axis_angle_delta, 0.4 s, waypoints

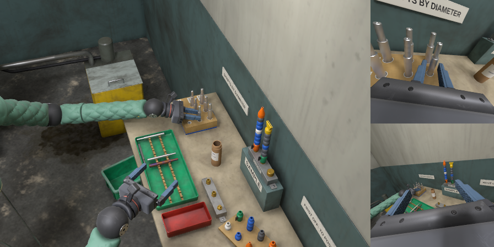R 768 -46 422, 57 82 -7, 82 -57 2, 110. L 906 572 81, 97 2 -26, 2 -100 1, 28. Base. Camera 861 -854 1459, -1 71 -71, 100 -1 -2

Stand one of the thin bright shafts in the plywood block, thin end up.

right position: 0.0 0.0 0.0; rotation: -0.32 0.95 0.03 0.1
left position: -4.0 -0.7 0.9; rotation: -0.11 0.99 0.11 4.5
base: 0.0 0.0 0.0
